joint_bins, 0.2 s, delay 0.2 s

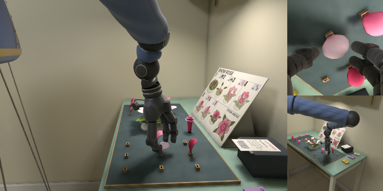R joints 77 60 -106 112 -56 -25 94, 674 -371 864, 23 2 -97, 73 66 18, 54, tips 0 -39 176, 15 38 178, -15 38 178. Torso joints 864. Base. Camera 435 -926 1174, 28 93 -23, 96 -29 -2

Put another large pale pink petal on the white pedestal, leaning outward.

128 128 128 128 128 128 128 85 128 131 128 128 125 128 128 124 128 128 128 128 128
